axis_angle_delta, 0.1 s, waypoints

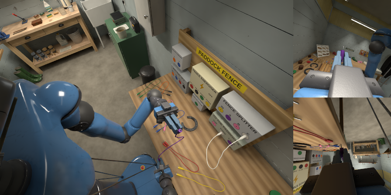R 281 21 87, 14 78 -61, -99 8 -13, 11. L 392 28 519, -3 -97 26, -98 8 19, 11. Base. Camera 277 -117 1024, 12 55 -83, 89 -42 -15

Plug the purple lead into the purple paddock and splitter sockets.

right position: 1.5 -3.7 5.7; rotation: -0.45 -0.74 0.50 37.5; gripper: 0.0
left position: 5.5 -2.8 -9.3; rotation: 0.71 0.58 0.40 27.0; gripper: 0.0
base: 0.0 0.1 0.0
